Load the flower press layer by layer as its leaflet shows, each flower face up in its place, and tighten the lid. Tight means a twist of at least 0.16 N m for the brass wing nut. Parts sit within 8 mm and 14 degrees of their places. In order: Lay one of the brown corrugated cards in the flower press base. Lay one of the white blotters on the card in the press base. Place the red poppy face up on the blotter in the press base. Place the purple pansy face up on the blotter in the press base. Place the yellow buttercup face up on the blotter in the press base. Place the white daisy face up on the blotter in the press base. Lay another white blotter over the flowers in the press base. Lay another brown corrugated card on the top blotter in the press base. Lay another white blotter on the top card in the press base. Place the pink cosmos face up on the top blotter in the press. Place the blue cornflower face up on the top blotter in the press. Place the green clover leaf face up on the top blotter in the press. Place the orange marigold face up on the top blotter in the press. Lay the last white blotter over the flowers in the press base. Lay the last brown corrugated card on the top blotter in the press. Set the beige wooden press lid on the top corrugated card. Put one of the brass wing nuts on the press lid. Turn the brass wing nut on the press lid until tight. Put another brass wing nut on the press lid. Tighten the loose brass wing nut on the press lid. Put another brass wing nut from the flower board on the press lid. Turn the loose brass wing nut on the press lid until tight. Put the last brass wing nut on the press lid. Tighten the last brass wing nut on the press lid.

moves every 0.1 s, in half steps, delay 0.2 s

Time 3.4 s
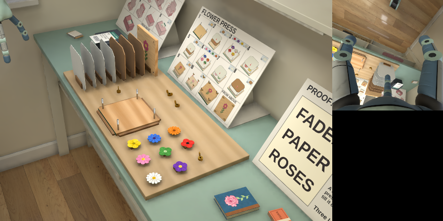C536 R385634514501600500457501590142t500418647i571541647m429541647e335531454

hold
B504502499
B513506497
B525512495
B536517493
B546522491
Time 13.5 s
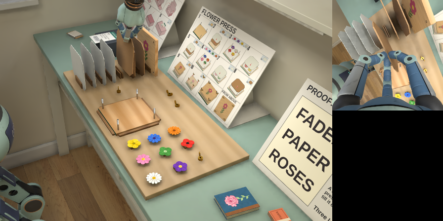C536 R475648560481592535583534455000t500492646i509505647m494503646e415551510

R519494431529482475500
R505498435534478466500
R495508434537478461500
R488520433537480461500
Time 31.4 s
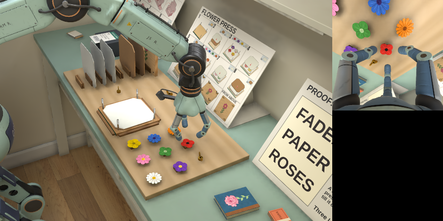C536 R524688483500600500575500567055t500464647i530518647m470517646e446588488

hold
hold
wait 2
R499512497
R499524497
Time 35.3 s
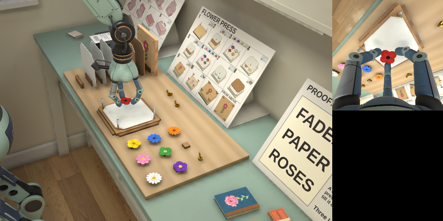C536 R469683519500600499563500578038t500475647i524514647m476514647e417552507

R493514505
hold
hold
R500500500
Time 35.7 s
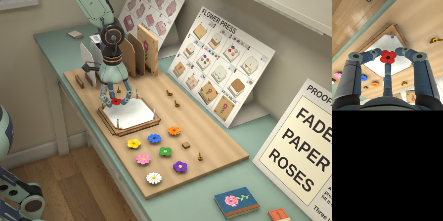C536 R464687522500600500562500579038t500476647i524514647m476515647e417552509

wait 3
R500508500500496500500
R500518500500492500500
R500526500500490500500
R499530502500492500500
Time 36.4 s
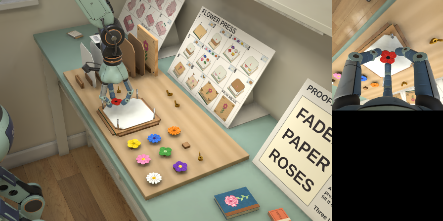C536 R464688522500600500560500580038t500476647i524514647m476515647e418553509

R499522502500496500500
R500512500t500501500i498499499m502499499
Ri499499500m501500500
Rt500499500i501501500m499501500
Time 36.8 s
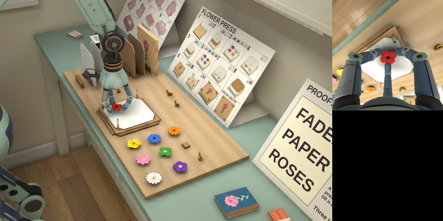C536 R464693522500600500556500583038t500476647i524514647m476515647e421556510

R500500500t500497500i503502500m497502500
Rt500496500i503502500m497502500
Rt500496500
Rt500496500i501500500m500499500
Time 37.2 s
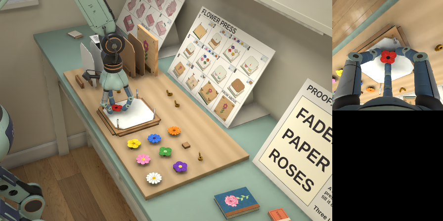C536 R464693522500600500556500583042t500474647i526516647m474516647e421556510

Rt500498500i500499500
hold
hold
R500490500t500495500i504502500m496502500
R504478497500498500500
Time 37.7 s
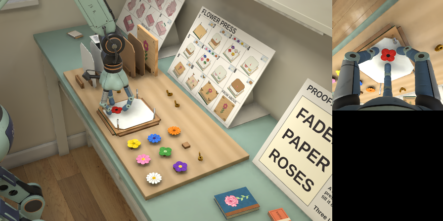C536 R464693522500600500556500583046t500470647i527516647m473516647e421556510

R512458486500494500500
R524444472500492500500
R541454449500484500500
R558472429500476500500
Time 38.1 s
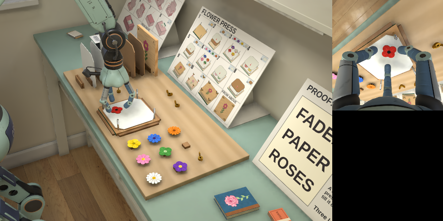C536 R466686520500600500554500584054t500465647i531518647m470518647e417552507

R572488416500474500500
R577498412500472500500
R576502409500470500500
R573502410498470499500
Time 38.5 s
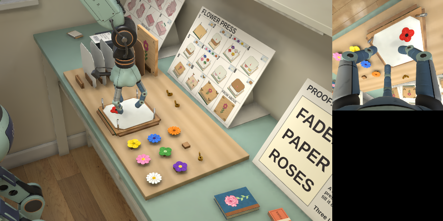C536 R479681504500600500539500592055t500465647i531518647m469518647e423555498

R570504415499472497500
R567510420499474497500
R562514427498476499500
R557516431500478500500
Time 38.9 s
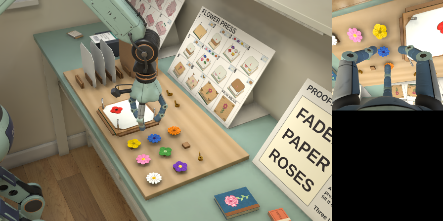C536 R495682485500600500517500598055t500465647i531518647m469518647e431563489

R556518433501478498500
R556518433499478497500
R554518433498480499500
R551516439498480499500
